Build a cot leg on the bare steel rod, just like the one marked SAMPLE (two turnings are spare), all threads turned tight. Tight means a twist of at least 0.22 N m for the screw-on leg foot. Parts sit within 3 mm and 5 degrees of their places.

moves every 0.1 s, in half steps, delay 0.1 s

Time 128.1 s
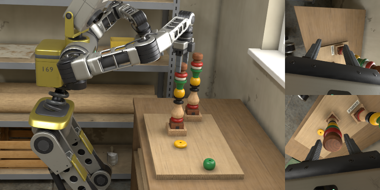C522 R554650699500600500546500589063e515613641 L529658770542588524590463477061e478615823

R500500500500500500460
R500500500500500500490
R500500500500508500490
R500500500500546500490
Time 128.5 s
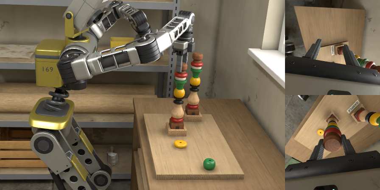C522 R554650699500600500546500589047e515613641 L529658770542588524590463477061e478615823

R500500500500588500500
R500500500500608500500
R500500500500612500500e494484500
R500500500500612500500
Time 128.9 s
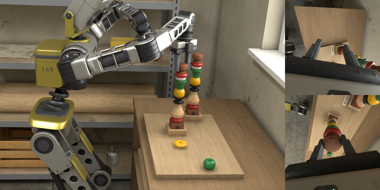C522 R554650699500600500585500553047e514612641 L529658770542588524590463477061e478615823

R500500500500612500500
R500500500500612500500
R500500500500612500500
R500500500500612500500
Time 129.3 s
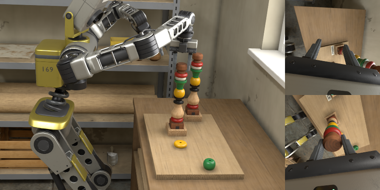C522 R554650699500600500596500473047e513609641 L529658770542588524590463477061e478615823

R500500500500612500500
R500500500500612500500e491482501
R500500500500612500500
R500500500500612500500
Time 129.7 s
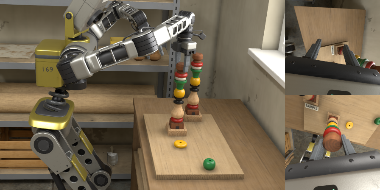C522 R554650699500600500546500411047e512606641 L529658770542588524590463477061e478615823

R500500500500614500500
R502500501500614500500
R502500501500612500500
R500500500500612500500
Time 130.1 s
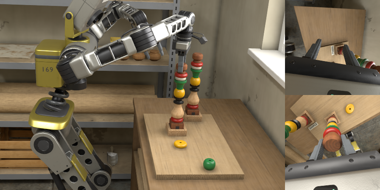C522 R554650699500600500466500406047e510603642 L529658770542588524590463477061e478615823

R500500500500614500500e488478505
R500500500500614500500
R501500498500614500500
R501500498500614500500
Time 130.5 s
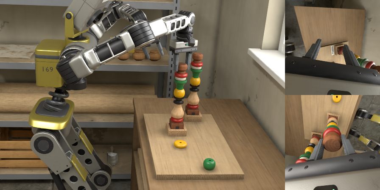C522 R554650699500600500408500461047e508599643 L529658770542588524590463477061e478615823

R500500500500608500500
R500500500500570500500
hold
hold
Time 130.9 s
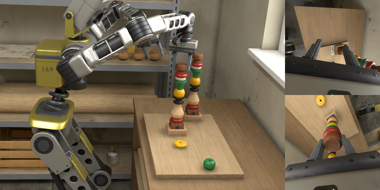C522 R554650699500600500404500529047e506596644 L529658770542588524590463477061e478615823

hold
R501500498500504500530
hold
hold
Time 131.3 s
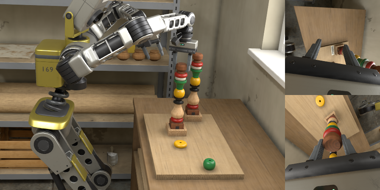C522 R554650699500600500405500531064e506596644 L529658770542588524590463477061e478615823

hold
R499492502
R499478502
R496458499
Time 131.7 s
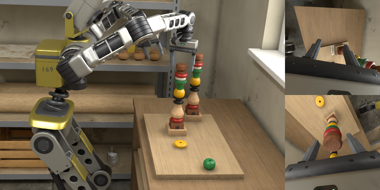C522 R554649699500600500405500532077e506596644 L529658770542588524590463477061e478615823

R489438494501498498500
R479442487503494490500
R469466479508488482500
R459486472511484474500
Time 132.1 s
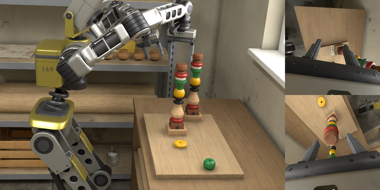C522 R551638697505600502404504529077e503591642 L529658770542588524590463477061e478615823

R451492469511482472500
R447494468511482472500
R447496470511482472500
R447496470513482473500e442498418
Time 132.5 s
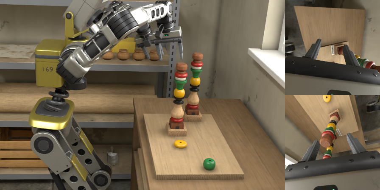C522 R540636690525596512404523517077e493587623 L529658770542588523590463477061e478615823

R449494471512482475500
R457494476509486480500
R470498484504490487500
R484500491502494492500
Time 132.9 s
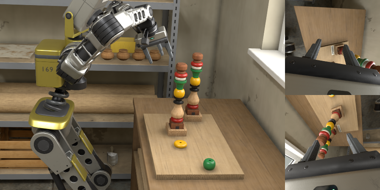C522 R530635685540589523408539509077e481587607 L529658770542588524590463477061e478615823

hold
R498500499
hold
hold
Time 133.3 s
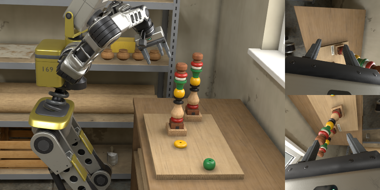C522 R529635684541588525409541507077e479589604 L529658770542588524590463477061e478615823

hold
hold
hold
hold
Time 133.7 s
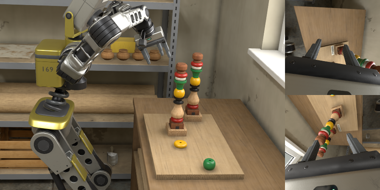C522 R529635684541588525409541507077e479589604 L529658770542588524590463477061e478615823

hold
hold
hold
hold
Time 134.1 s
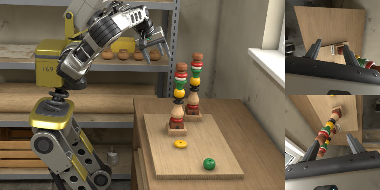C522 R529635684541588525409541507077e479589604 L529658770542588524590463477061e478615823

done
